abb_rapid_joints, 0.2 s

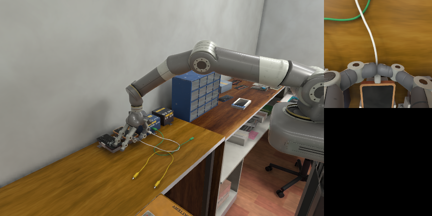R joints -15 72 -22 57 11 66 -101, 768 72 37, -2 5 -100, 29 96 4, 0, tips 0 -13 159, 30 126 155, 0 6 161, -30 126 155. Torso joints 879. Base. Camera 198 854 661, 43 -80 -41, -88 -47 -1
MoveAbsJ [-15.2,72.1,-22.0,57.0,10.8,66.2,-100.5], vmax, fine, tool0;
g_MoveTo 0.0;
Set_thumb [0.0,-12.5,159.3];
Set_index [30.3,125.9,155.4];
Set_middle [0.0,6.5,161.2];
Set_ring [-30.3,126.2,155.2];
Set_torso [879.2];
Set_base [0.0,0.0,0.0];

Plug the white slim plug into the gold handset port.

MoveAbsJ [-15.1,72.1,-22.0,56.9,10.8,66.3,-100.6], vmax, fine, tool0;
g_MoveTo 6.4;
Set_thumb [0.0,-20.5,157.3];
Set_index [30.3,124.9,156.4];
Set_middle [0.0,19.5,159.2];
Set_ring [-30.3,125.2,157.2];
